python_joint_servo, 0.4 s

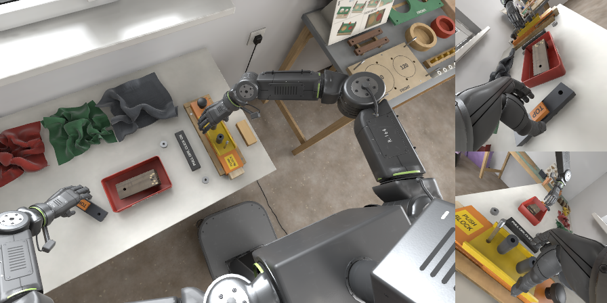R joints 87 16 -111 76 125 -42 -59, 512 47 90, 3 0 -100, -15 99 0, 80, tips 13 -7 104, 18 85 105, 3 85 105, -11 86 102, -23 82 89. L joints 61 81 -93 64 144 -59 -100, 409 533 43, 0 0 -100, -53 85 0, 48, tips 13 -9 104, 18 -69 105, 3 -70 105, -10 -70 102, -23 -72 92. Torso joints 794. Base. Camera 244 231 866, 20 -23 -95, -36 -92 15
right.servo_j([1.513, 0.279, -1.936, 1.323, 2.182, -0.725, -1.028])
right.gripper.move(0.080)
right.move_thumb(0.013, -0.007, 0.104)
right.move_index(0.018, 0.085, 0.105)
right.move_middle(0.003, 0.085, 0.105)
right.move_ring(-0.011, 0.086, 0.102)
right.move_little(-0.023, 0.082, 0.089)
left.servo_j([1.057, 1.413, -1.616, 1.124, 2.509, -1.025, -1.753])
left.gripper.move(0.048)
left.move_thumb(0.013, -0.009, 0.104)
left.move_index(0.018, -0.069, 0.105)
left.move_middle(0.003, -0.070, 0.105)
left.move_ring(-0.010, -0.070, 0.102)
left.move_little(-0.023, -0.072, 0.092)
torso.move(0.794)
base.move(0.000, 0.000, 0.000)

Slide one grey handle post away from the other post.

right.servo_j([1.495, 0.250, -1.910, 1.246, 2.206, -0.781, -1.055])
right.gripper.move(0.081)
right.move_thumb(0.013, -0.008, 0.104)
right.move_index(0.018, 0.086, 0.105)
right.move_little(-0.024, 0.085, 0.087)
